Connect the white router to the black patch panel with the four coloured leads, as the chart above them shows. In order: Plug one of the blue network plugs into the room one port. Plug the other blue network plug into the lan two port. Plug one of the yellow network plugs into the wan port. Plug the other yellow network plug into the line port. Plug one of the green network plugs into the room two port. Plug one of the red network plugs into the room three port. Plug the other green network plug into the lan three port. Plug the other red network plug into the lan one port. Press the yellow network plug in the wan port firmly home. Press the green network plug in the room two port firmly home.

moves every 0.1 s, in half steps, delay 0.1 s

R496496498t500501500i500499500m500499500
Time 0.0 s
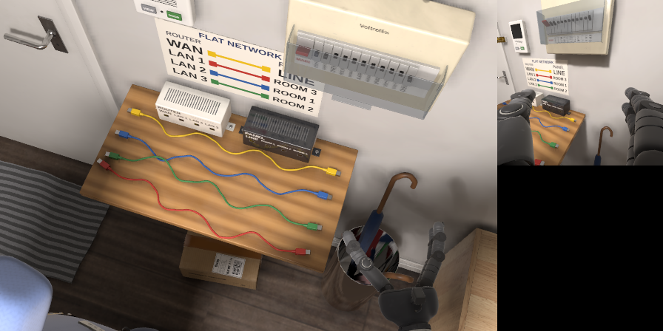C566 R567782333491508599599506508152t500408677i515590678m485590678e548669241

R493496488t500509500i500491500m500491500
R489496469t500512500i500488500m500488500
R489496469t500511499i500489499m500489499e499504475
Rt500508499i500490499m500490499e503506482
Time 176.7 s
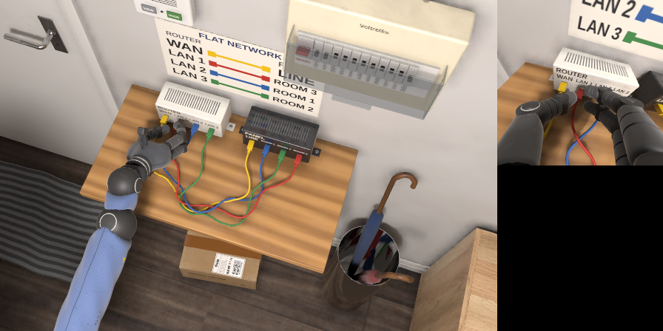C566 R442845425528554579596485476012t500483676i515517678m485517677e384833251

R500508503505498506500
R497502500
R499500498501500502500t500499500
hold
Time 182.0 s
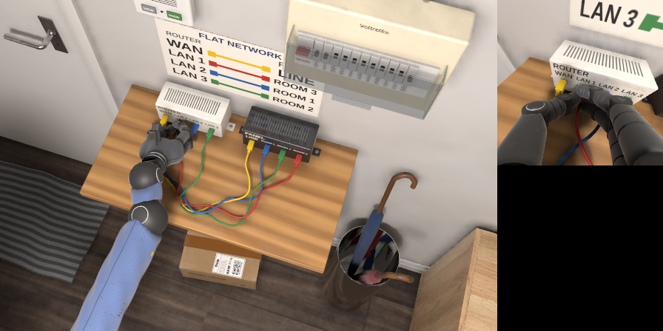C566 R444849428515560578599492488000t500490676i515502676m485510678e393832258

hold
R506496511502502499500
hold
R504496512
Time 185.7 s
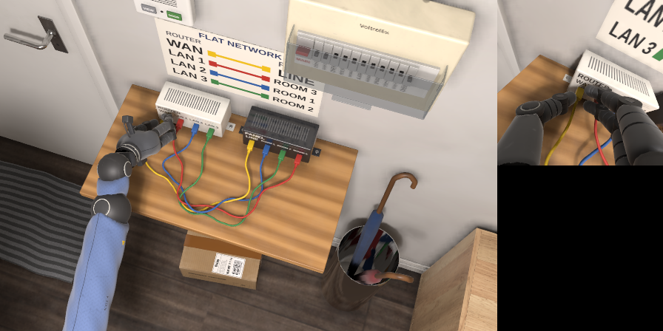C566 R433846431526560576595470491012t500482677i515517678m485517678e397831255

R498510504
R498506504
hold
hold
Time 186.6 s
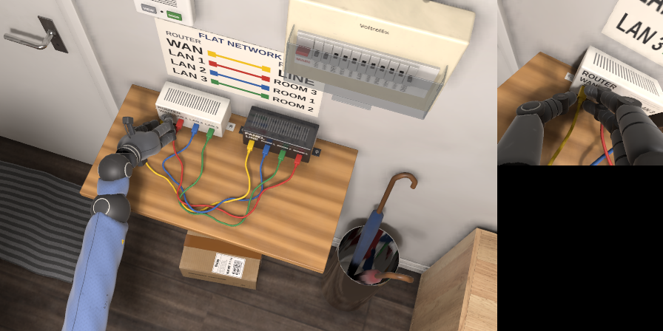C566 R433850432526559576595470491009t500484677i515515678m485515678e397831255

Rt500505500i500495500m500499500
Rt500500499i500495500
Rt500505498i500497499m500495498
Rt500513494i500491496m500487495
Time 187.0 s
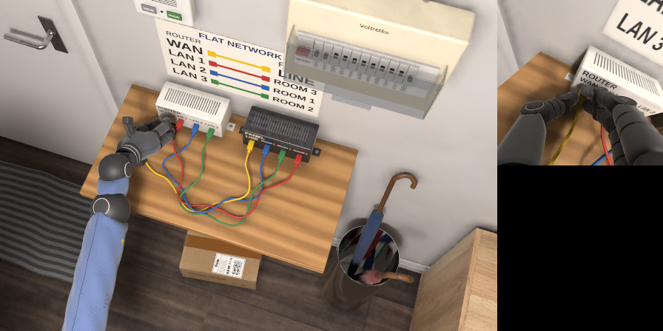C566 R433850432526559576595470491003t500486677i515510678m485514679e397831255

Rt500518492i500488494m500484494
Rt500515493i500491495m500486494
R500496503t500511495i500496498m500488495
R502496506t500508497i500499500m500489496
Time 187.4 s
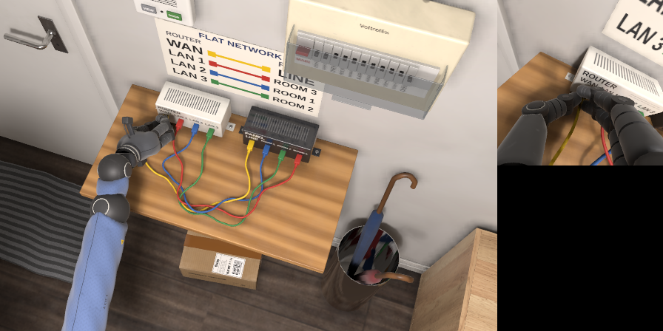C566 R433850432526559576595470491000t500491675i515503675m485512678e397831255

R502496509t500509496i500498499
R504496512i500498499
R504496515t500506497i500500501m500491497
Rt500505498i500501500m500493497
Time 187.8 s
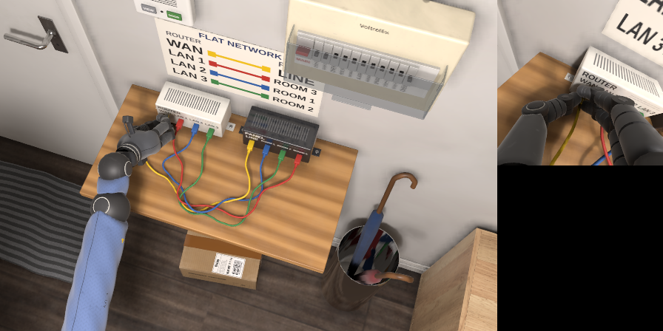C566 R433849433526560576595470491000t500491675i515503675m485511678e397831256

Rt500502500i500504502m500495499
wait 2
R500498503e508498501
R497498492t500504499i500502501m500494498
R497498492
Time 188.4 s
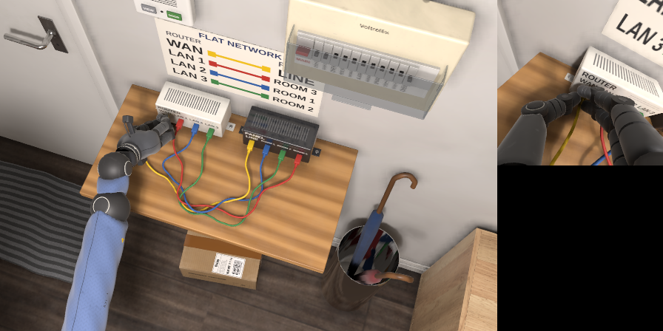C566 R433849433526560576595470491000t500490676i515505676m485511679e397831256

Rt500505498i500499499m500493497
Rt500506498i500498500m500492497
Rt500507497i500497499
Rm500491496
Rt500503498i500500499m500494497
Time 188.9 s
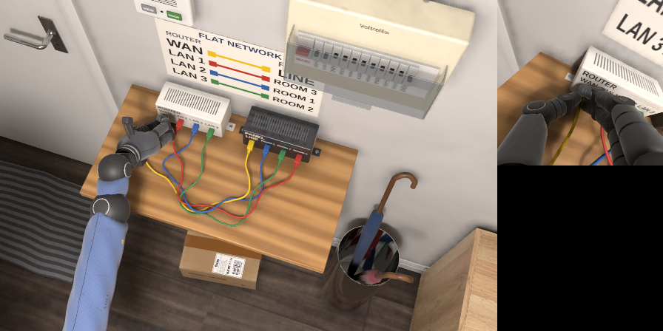C566 R433849432526559576595470491000t500491676i515506676m485512679e397831255

Rt500497500i500506501m500500499
Rt500493501i500509502m500503499
Rt500492501i500509502m500504499
hold
Rt500498500
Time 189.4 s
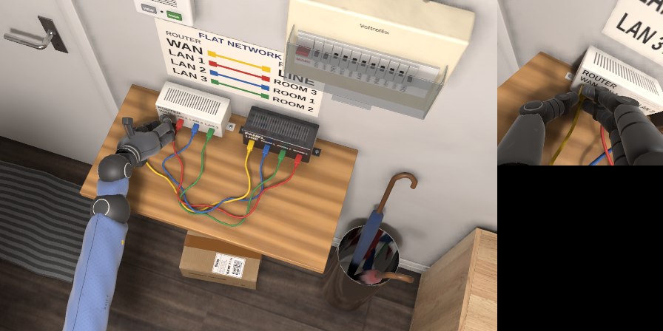C566 R433850432526559576595470491006t500485676i515513678m485514678e397831255

hold
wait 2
R498496501
hold
R499494498t500499500i500501500m500501500
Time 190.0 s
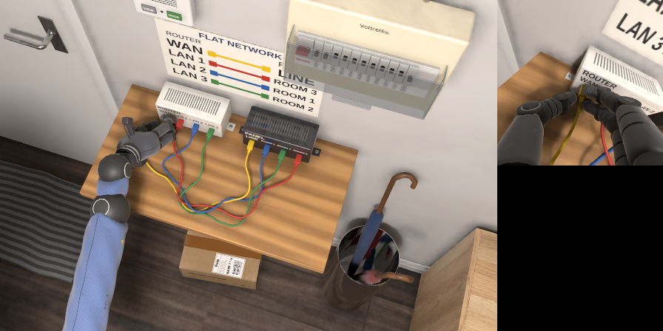C566 R433849432526559576595470491011t500483676i515516678m485516678e397831255

R499484493
R501470489
R507462487
R518460481
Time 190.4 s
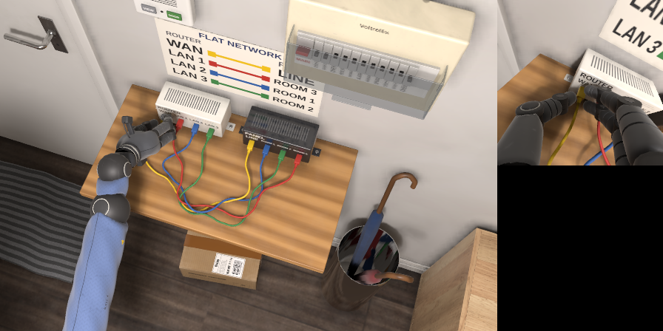C566 R433846431526559576595470491012t500482676i515516678m485517678e397831255

R544460471
R566466464e521494488
R579470462500500503500e530492490
R586478461e532490493
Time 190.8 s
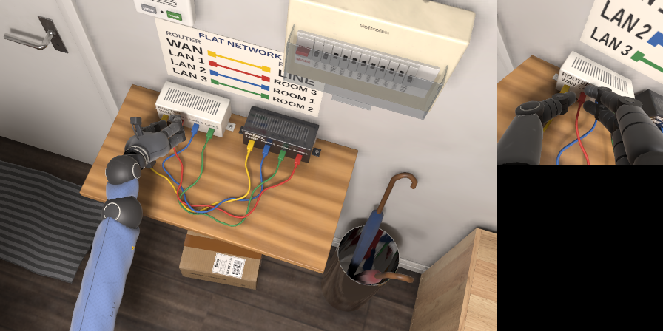C566 R443839426526559576595470491012t500482676i515516678m485517678e400830252

R590484463e538488493
R591488465501500502500e542486493
R591492465
R593494466
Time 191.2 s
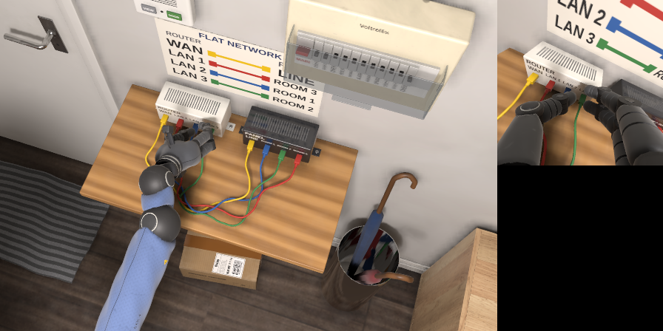C566 R463835418525559576595471491012t500482676i515516678m485517678e408827250

R593496466
R594498468501500502500
R592502469
R592506469e555474496
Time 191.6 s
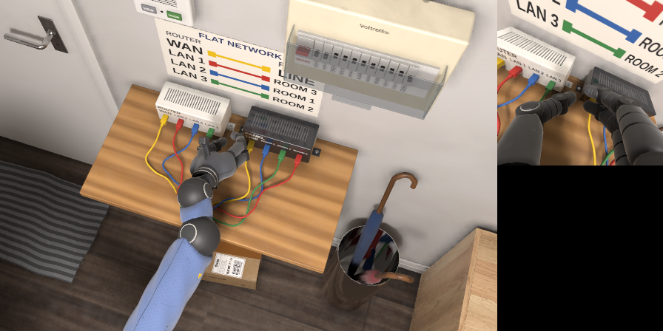C566 R484835411525559577596472491012t500482676i515516678m485517678e417824248

R592510469498500501500
R590514473
R575520480500500500500
R557524486
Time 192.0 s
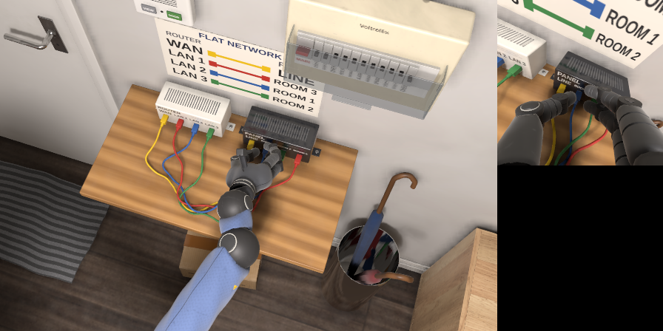C566 R505838405524559577596473491012t500482676i515516678m485517678e427819247

R537520492500500500500
R518514497
R504510499
hold
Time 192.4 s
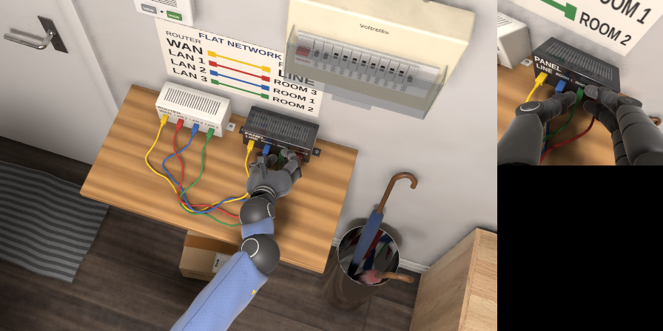C566 R514844403523559577596474492012t500482676i515516678m485517678e431817248

R497498500
hold
hold
hold
R496506501
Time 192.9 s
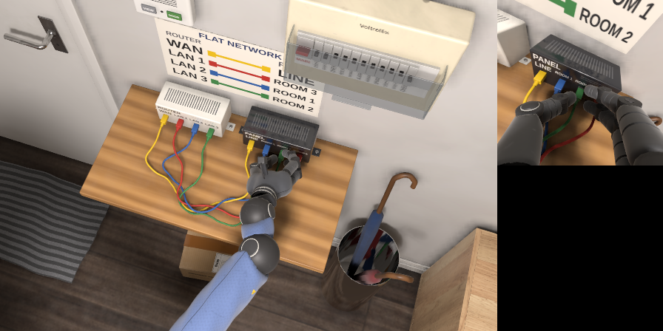C566 R514845403523559577596473491012t500482676i515516678m485517678e431817248

R494516502
R494516502
R497510502
R498502504
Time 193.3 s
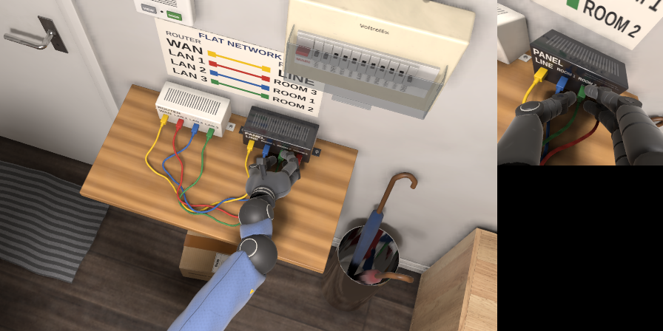C566 R513848404523559577596473491012t500482676i515516678m485517678e430817249

R498498501
hold
Rt500504500i500495500m500497500
R499496498t500505500m500496500
Ri500494500m500496500
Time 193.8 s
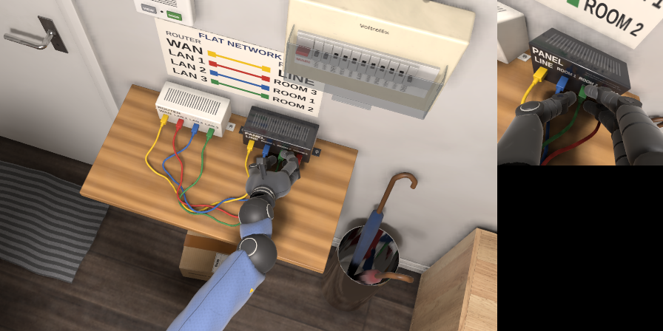C566 R514849405523559577596473491011t500482676i515516678m485516678e429818249

Rt500505500i500494499m500496500
Rt500505500i500495500m500496500
Rt500499500m500496500
Rt500504498i500497499m500497499
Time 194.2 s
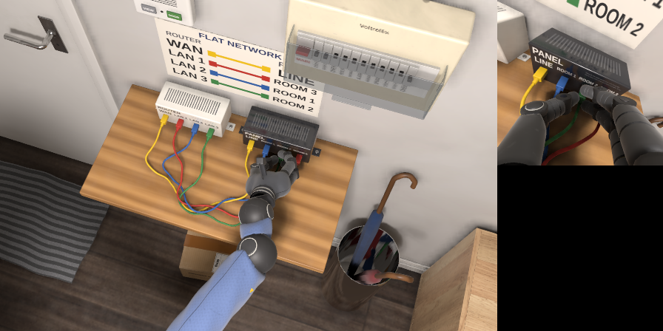C566 R514849405523559577596473491000t500488677i515509678m485512678e429818249

Rt500515493i500490495m500488495
Rt500524488i500484492m500482492
Rt500524487i500484492m500481491
hold
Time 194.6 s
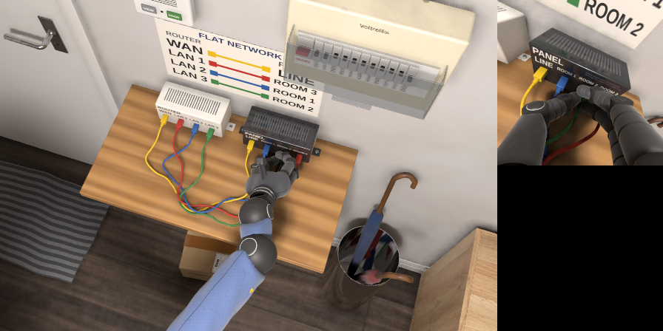C566 R513849405523559577596473491000t500491675i515502676m485511678e429818249

R500496503i500488494
R501496504t500521489
R502496509
R503496513
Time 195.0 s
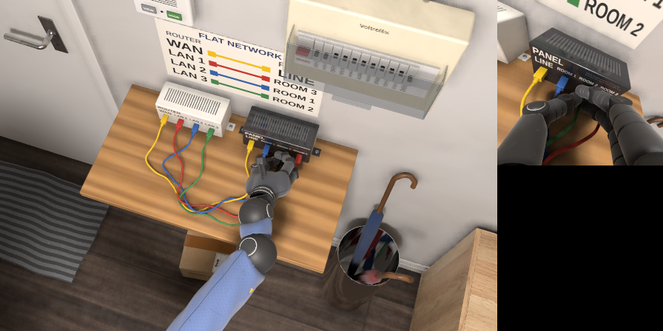C566 R514849405523560577596473491000t500492675i515501675m485511678e429818249

R504496515
R504496515
hold
R504496512t500520490i500490495m500482492
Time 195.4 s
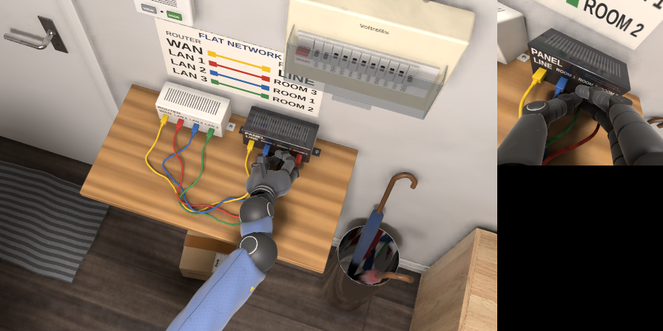C566 R514849405523560577596473491000t500492675i515501675m485511678e430817251

hold
Rt500518491i500491495m500484492
R503496510t500514493i500494497m500487494
R498496501t500511496i500497499m500490496
R497496492t500507498i500499500m500492497
R497498492
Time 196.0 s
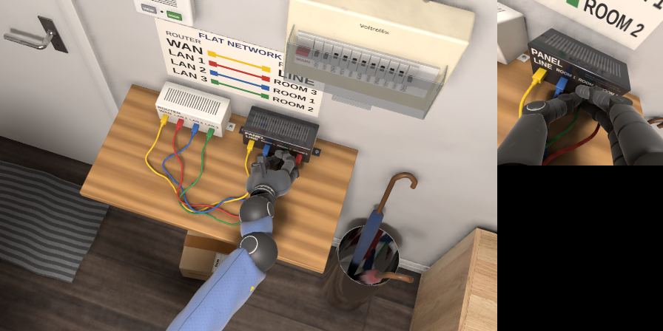C566 R514849405523560577596473492000t500491675i515502675m485511678e430817250

hold
R496496495t500508496i500496498m500490496
Rt500509496
hold
